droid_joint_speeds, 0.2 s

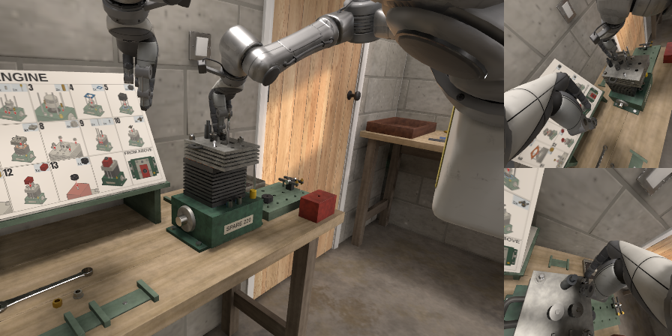R joints 97 41 -98 106 62 -81 118, 697 -70 255, 0 0 -100, 90 -44 0, 8, tips 16 33 134, 17 68 135, 7 47 74, -11 44 65. L joints 109 79 -106 129 78 -39 45, 595 196 352, 0 0 -100, -81 58 0, 11, tips 15 -31 134, 16 -70 136, 7 -47 80, -11 -44 71. Torso joints 691. Base. Camera 42 512 422, 64 -71 -29, -73 -68 6

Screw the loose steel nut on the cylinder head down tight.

[0.00, 0.00, 0.00, 0.00, 0.00, 0.00, 0.00, 0.92, 0.000, 0.000, 0.000, 0.000, 0.000, 0.000, 0.000, 0.000, 0.000, 0.000, 0.000, 0.000, 0.00, 0.00, 0.00, 0.00, 0.00, 0.00, -0.01, 0.90, 0.000, 0.000, 0.000, 0.000, 0.000, 0.000, 0.000, 0.000, 0.000, 0.000, 0.000, 0.000, 0.000, 0.000, 0.000, 0.00]
